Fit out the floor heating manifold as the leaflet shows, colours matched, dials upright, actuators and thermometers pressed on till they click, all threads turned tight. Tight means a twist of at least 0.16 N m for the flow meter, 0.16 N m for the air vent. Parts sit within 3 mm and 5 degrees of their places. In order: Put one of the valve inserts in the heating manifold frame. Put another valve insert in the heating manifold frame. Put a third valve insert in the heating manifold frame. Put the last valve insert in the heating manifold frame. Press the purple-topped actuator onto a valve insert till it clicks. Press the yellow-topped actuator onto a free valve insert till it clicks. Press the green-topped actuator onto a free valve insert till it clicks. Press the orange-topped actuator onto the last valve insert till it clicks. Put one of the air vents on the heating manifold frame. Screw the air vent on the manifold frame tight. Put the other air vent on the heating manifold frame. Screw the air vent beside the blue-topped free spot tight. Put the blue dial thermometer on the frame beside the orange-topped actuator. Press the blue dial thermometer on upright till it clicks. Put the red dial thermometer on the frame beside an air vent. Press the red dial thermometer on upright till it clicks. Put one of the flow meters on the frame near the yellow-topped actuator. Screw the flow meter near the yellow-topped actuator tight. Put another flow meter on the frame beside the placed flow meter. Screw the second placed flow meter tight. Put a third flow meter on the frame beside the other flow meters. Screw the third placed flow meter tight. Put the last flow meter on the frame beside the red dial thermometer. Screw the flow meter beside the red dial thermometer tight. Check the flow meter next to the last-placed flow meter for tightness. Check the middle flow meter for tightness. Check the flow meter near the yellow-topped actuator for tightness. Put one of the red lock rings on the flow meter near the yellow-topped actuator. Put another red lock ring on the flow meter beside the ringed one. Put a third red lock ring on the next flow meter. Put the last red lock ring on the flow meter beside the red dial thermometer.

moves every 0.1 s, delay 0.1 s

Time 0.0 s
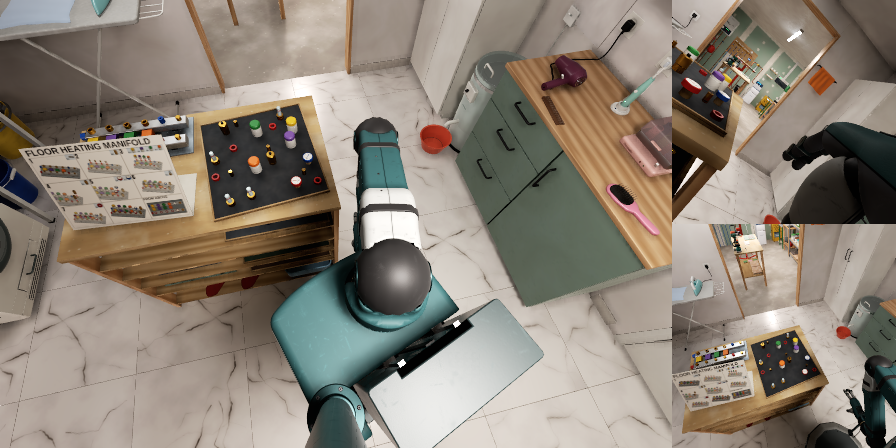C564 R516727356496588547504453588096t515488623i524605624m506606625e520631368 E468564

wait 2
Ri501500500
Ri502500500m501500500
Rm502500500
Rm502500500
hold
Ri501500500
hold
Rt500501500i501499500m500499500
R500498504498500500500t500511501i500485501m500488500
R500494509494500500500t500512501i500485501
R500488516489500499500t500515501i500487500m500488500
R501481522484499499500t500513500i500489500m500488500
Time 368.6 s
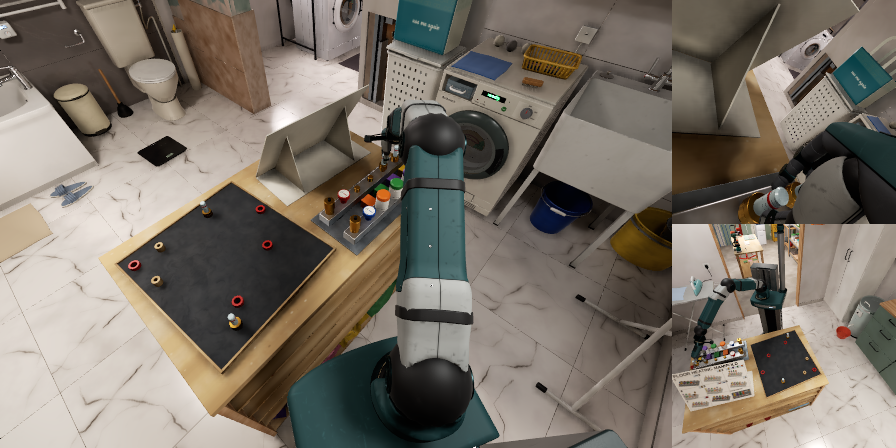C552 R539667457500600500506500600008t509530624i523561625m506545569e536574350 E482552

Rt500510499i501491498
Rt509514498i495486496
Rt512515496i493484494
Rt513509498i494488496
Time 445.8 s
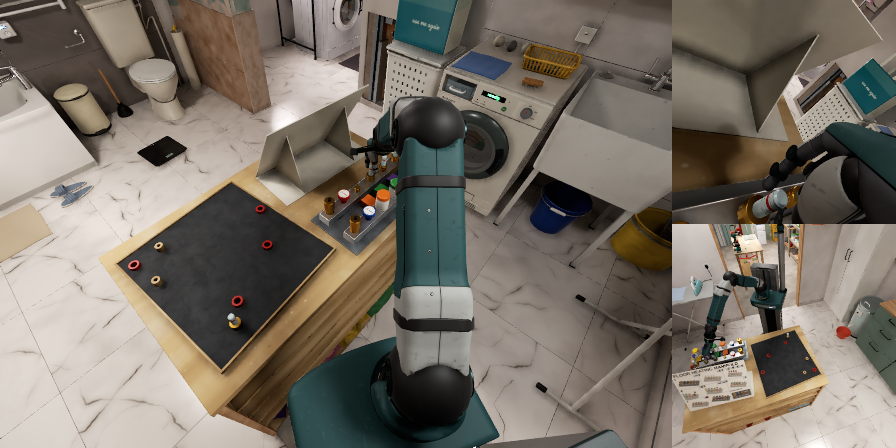C552 R527667445500600500500500600000t505536624i527554625m507544569e531564344 E482552

Rt515510499
hold
Rt513510497i495489495
Rt513512496i495488494
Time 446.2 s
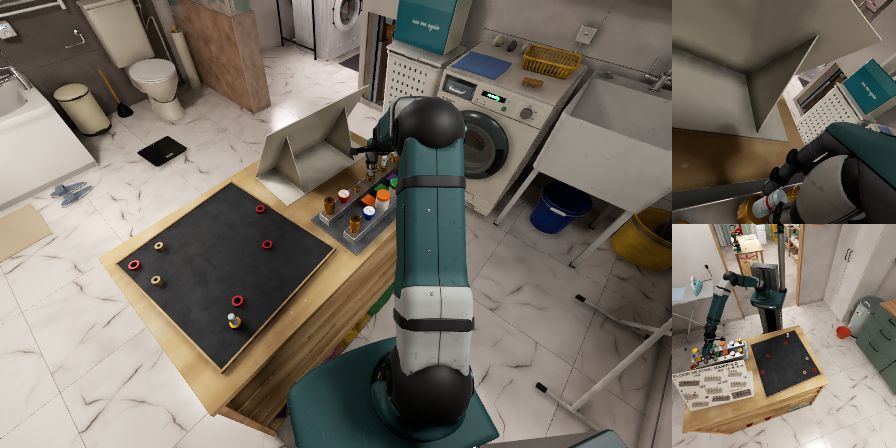C552 R527667445500600500500500600000t508536625i525553626m507544569e531564344 E482552

Rt513513495
Rt513514495i495487494
Rt513515494i496486493
Rt512516494i496485493
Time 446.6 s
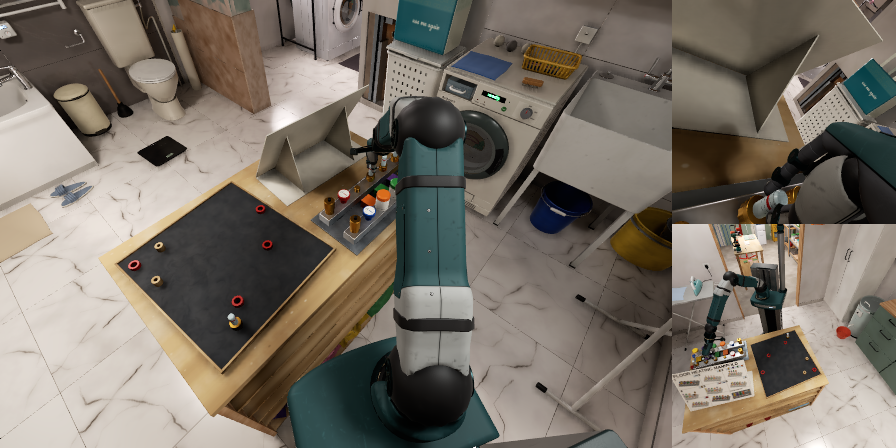C552 R527667445500600500500500600001t509534625i521555626m507544569e531564344 E482552

Rt511518494
Rt505500500i496502500
Rt503498500i499503500
Rt501496500i500505500
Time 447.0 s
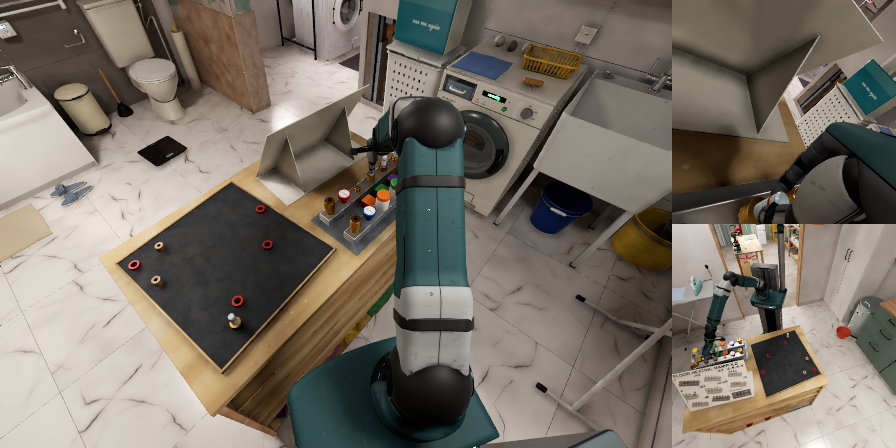C552 R527667445500600500500500600005t517531625i516559626m507544569e531564344 E482552

Rt498496500i501504500
Rt494498500i506502500
R500500500t489502500i510498500
Rt488506500i512495500
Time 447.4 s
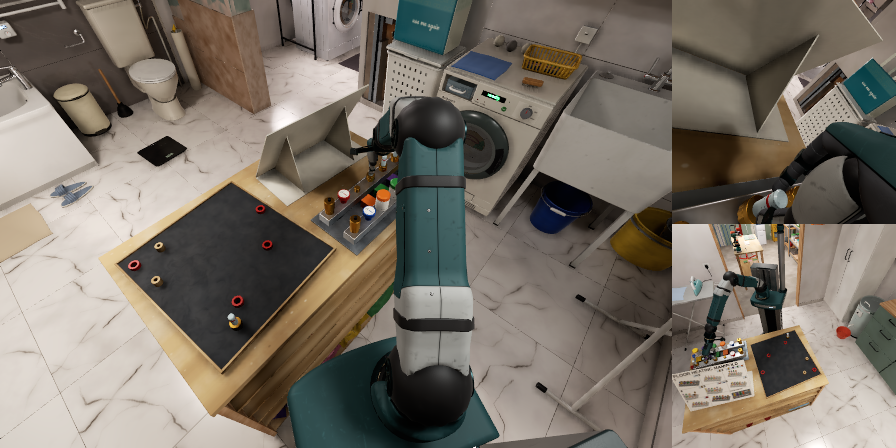C552 R527667445500600500500500600010t514528625i519562626m507544569e531564344 E482552

Rt492507500i507493500
Rt500510499i500490498
Rt509514498i494486496
Rt512515497i492484494
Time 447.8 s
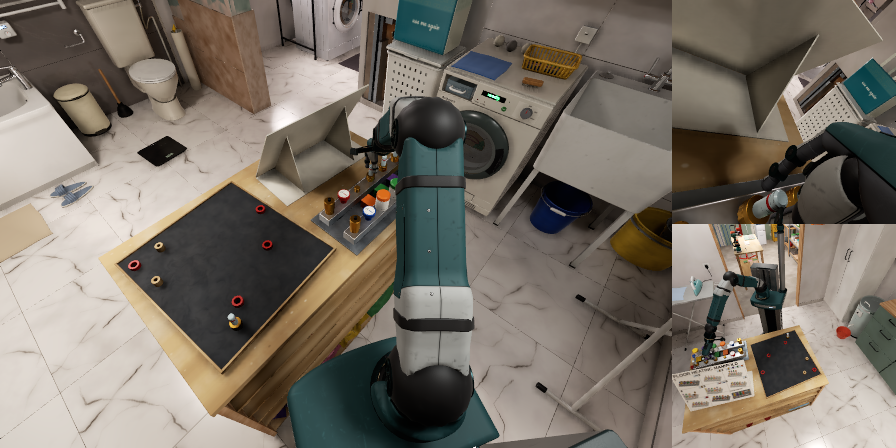C552 R527667445500600500500500600000t505536625i527553625m507544569e531564344 E482552

Rt514510498i494489496
hold
Rt514511497i497489495
Rt513513496i497488494
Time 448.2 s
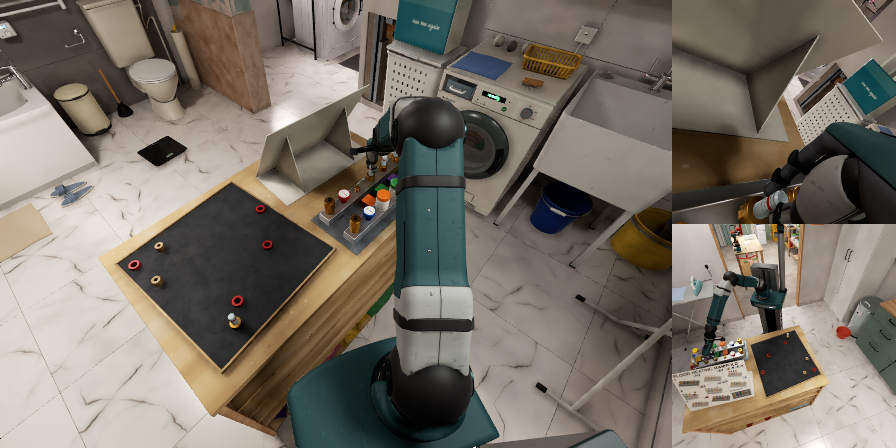C552 R527667445500600500500500600000t508535625i523554626m507544569e531564344 E482552

Rt512514495
Rt512516494i496486493
Rt512516494i496485493
Rt512517494
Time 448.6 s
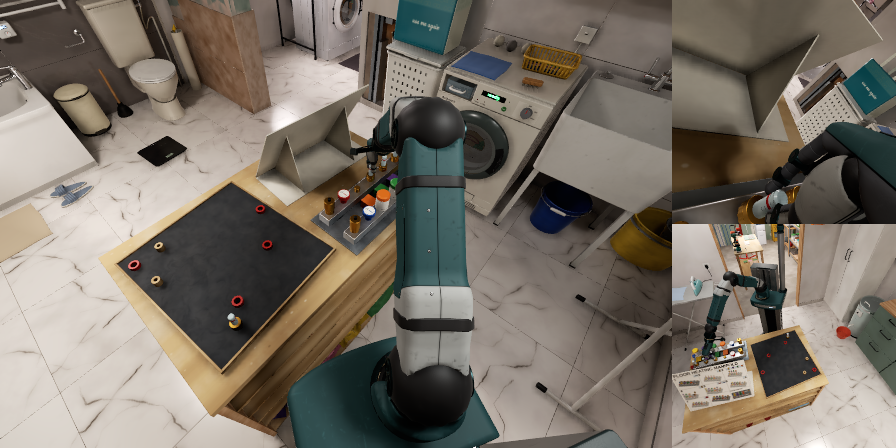C552 R527668445500600500500500600001t510534625i521556626m507544569e531564344 E482552

Ri500484494
Rt505499500i499502500
Rt503496500i499505500
hold
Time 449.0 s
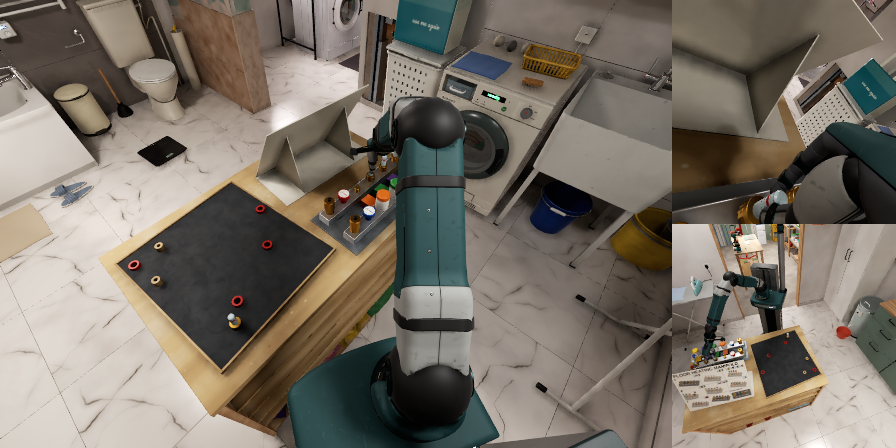C552 R527667445500600500500500600005t516531625i517558626m507544569e531564344 E482552

Rt496497500i503503500
Rt491501499i508500500
Rt488504500i512496500
Rt489506500i510494500
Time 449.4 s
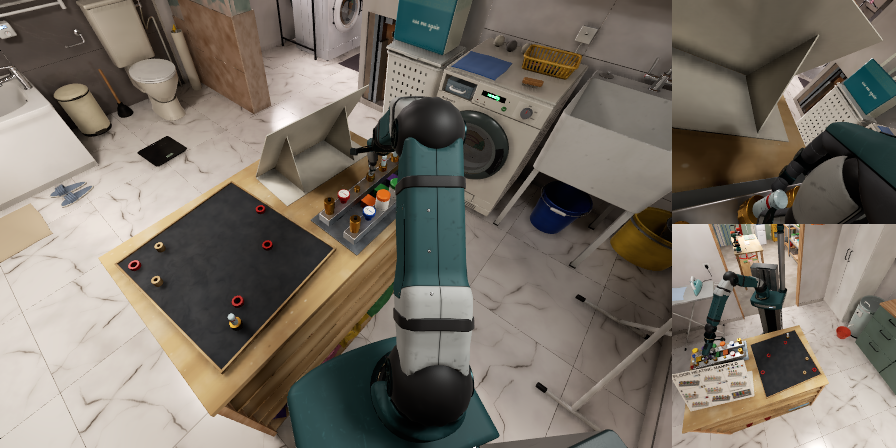C552 R527667445500600500500500600009t511529625i521561626m507544569e531564344 E482552

Rt497508500i504492499
Rt506512498i496488497
Rt512516497i492484494
Rt514510498i493488496
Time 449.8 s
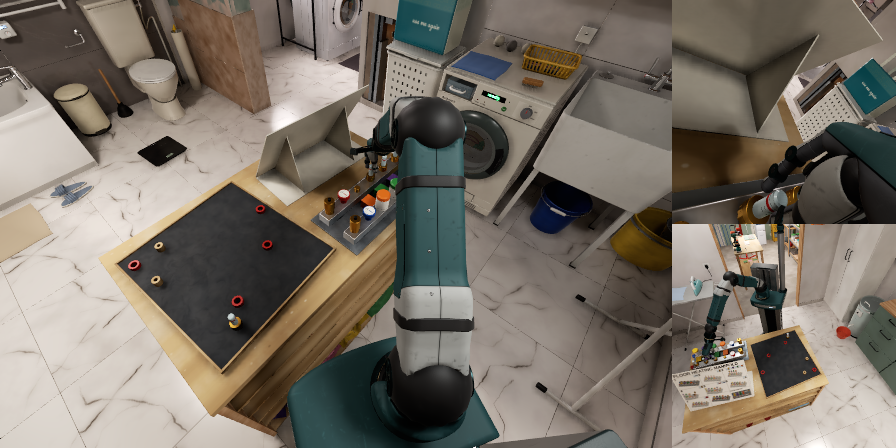C552 R527668445500600500500500600000t506536625i527552625m507544569e531564344 E482552

Ri495489496
Rt514511497i496489495
Rt513513496
Rt513514495i496487493
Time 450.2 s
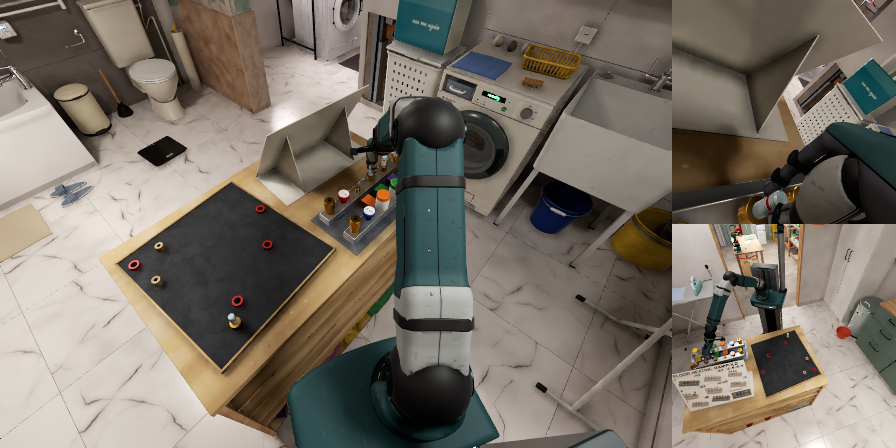C552 R527667445500600500500500600000t508535625i524554626m507544569e531564344 E482552

Rt513515494
Rt513516494i496486493
hold
Rt511518494
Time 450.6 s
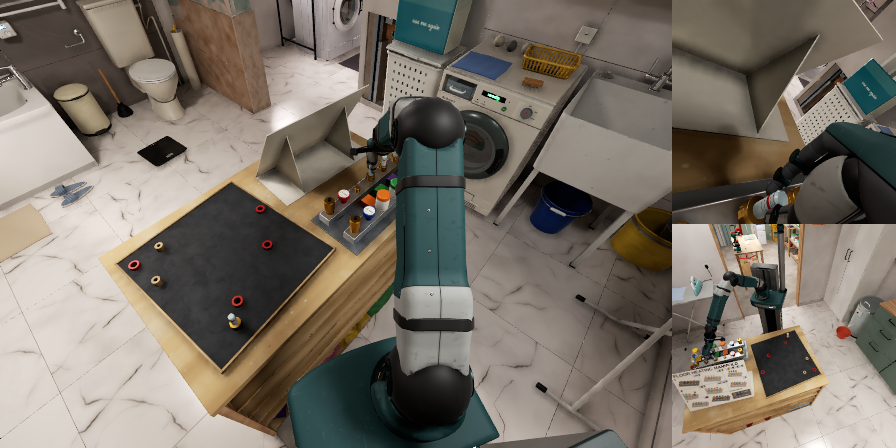C552 R527668445500600500500500600002t512533625i520556625m507544569e531564344 E482552

Rt504500500i496502500
Rt503497500i496504500
Rt502495500i497505500
Rt499497500i501503500
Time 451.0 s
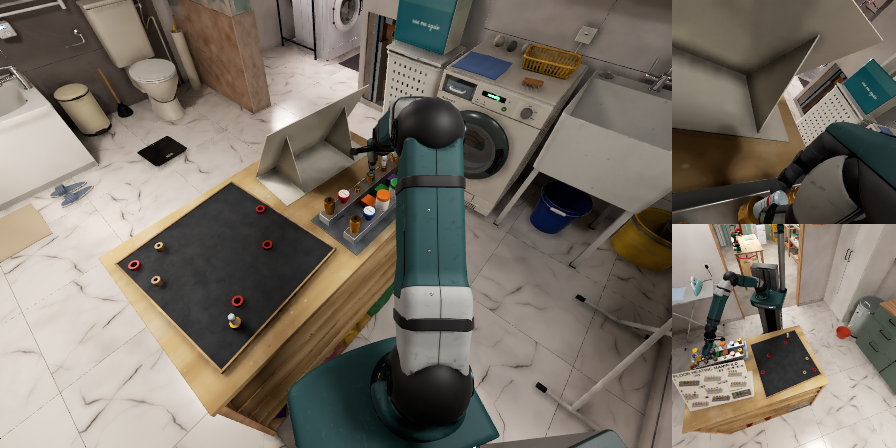C552 R527667445500600500500500600007t516530625i516560626m507544569e531564344 E482552

Rt493499500i507501500
Rt489503500i511497500
Rt488506500i511495500
Rt494508499i506493499
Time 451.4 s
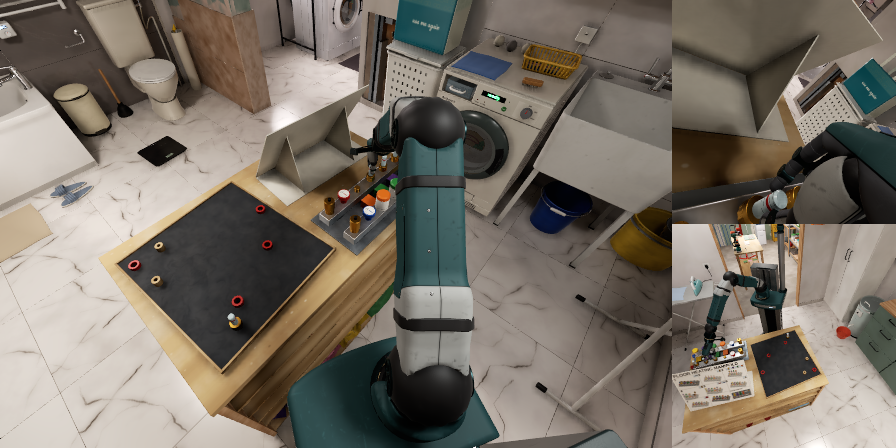C552 R527667445500600500500500600007t508530625i524560626m507544569e531564344 E482552

Rt503511499i499490498
Rt510514497i493485495
Rt513515497i493484495
Rt514510498i495489496
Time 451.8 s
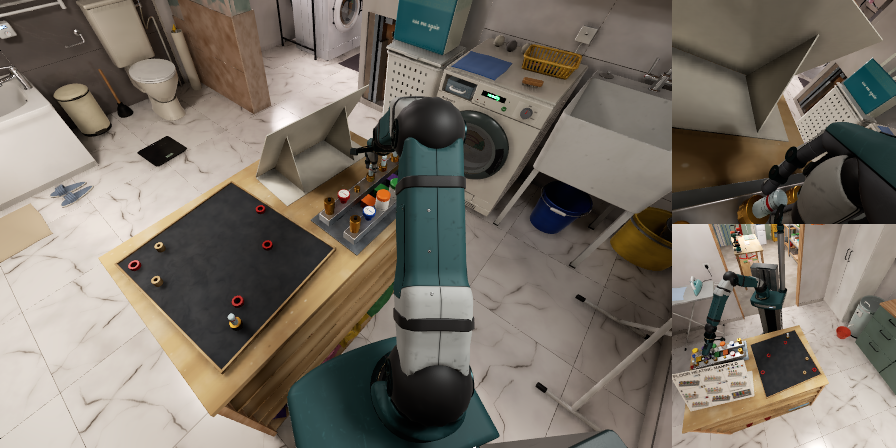C552 R527667445500600500500500600000t506537624i526552625m507544569e531564344 E482552

Ri495489495
R500501500t513511497i494489494
Rt513513496
Rt513514495
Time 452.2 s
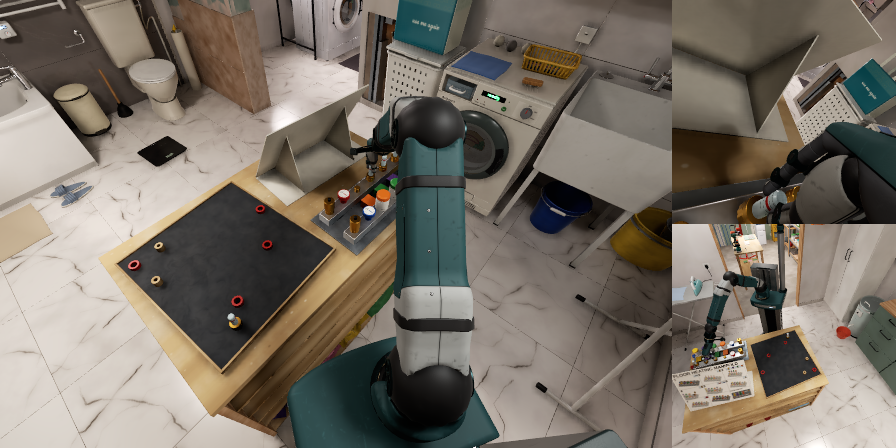C552 R527667445500600500500500600000t508534625i523554626m507544569e531564344 E482552

Rt513516494i496486493
hold
Rt512517494
Ri501484494
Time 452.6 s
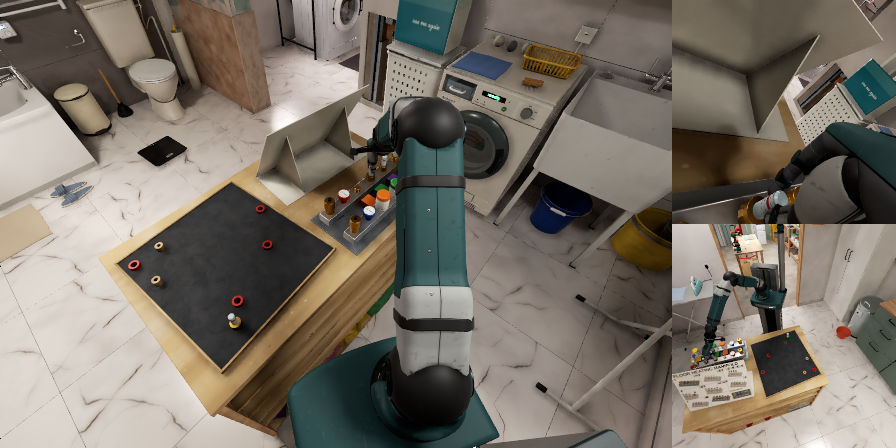C552 R527668445500600500500500600003t513532625i517557625m507544569e531564344 E482552

Rt503499499i499502500
Rt502496500i499505500
Rt500496500i500505500
Rt496498500i505502500
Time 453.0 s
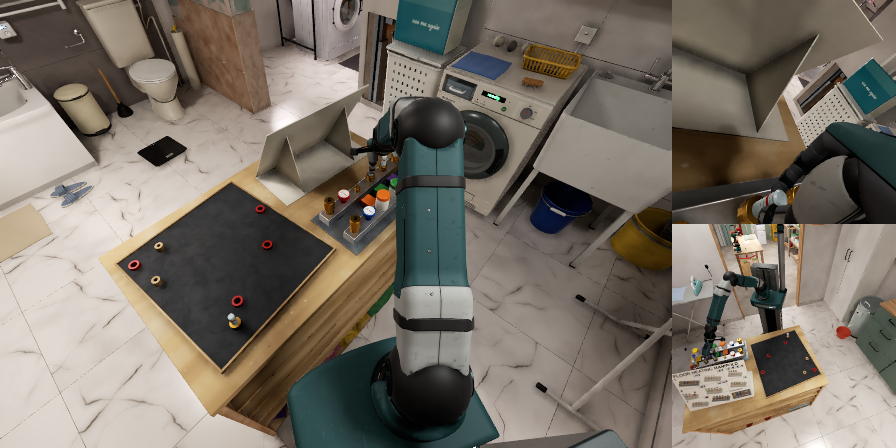C552 R527668445500600500500500600007t517530625i516560626m507544569e531564344 E482552

Rt490501500i509499500
Rt487505500i511495500
Rt490506500i508494500
Rt499509499i502491498
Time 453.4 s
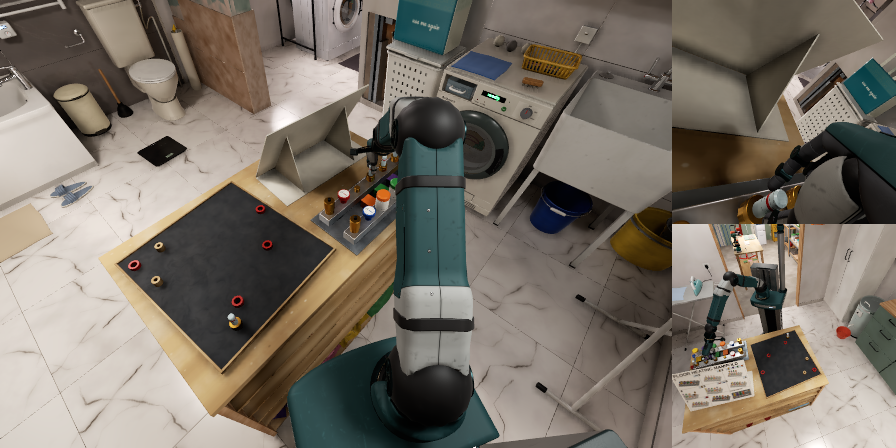C552 R527668445500600500500500600005t506531625i526559626m507544569e531564344 E482552

Rt508513498i495487496
Rt513515497i493484494
Rt514510498i494489496
hold
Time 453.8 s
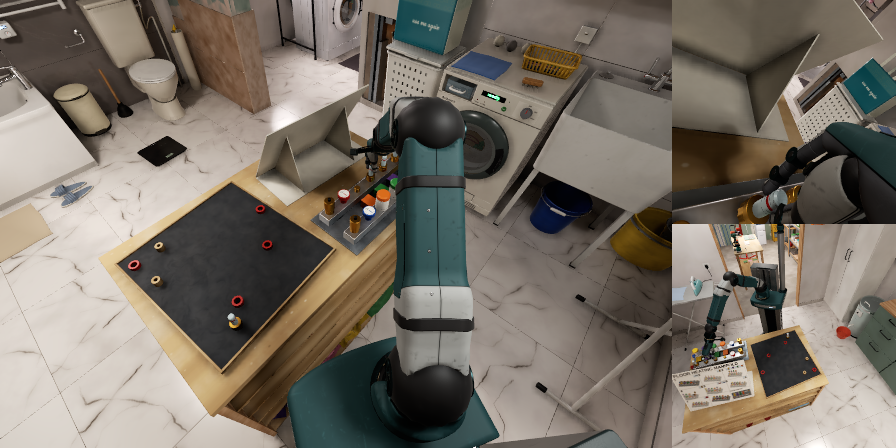C552 R527668445500600500500500600000t506537624i526552625m507544569e531564344 E482552

Rt514511497i495489495
Ri496488494
Rt513514495i496487494
Rt513515494i496486493
